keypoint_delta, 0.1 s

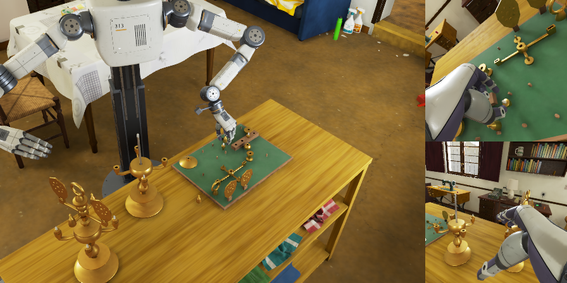R -533 977 1047, 65 72 24, 70 -44 -56, 96, tips 15 -12 123, 21 106 124, 4 106 125, -13 107 122, -28 104 102. L 105 1262 1429, 0 100 -1, -78 0 62, 16, tips 15 -25 125, 15 -69 126, 6 -43 74, -10 -40 66, -22 -39 59. Base. Camera 2156, 3 66 75, 100 -4 0

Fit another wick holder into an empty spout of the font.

R500500500 L500518501496500503503500497t500501500i500499500m500500499r500500499l500500500 B500500500
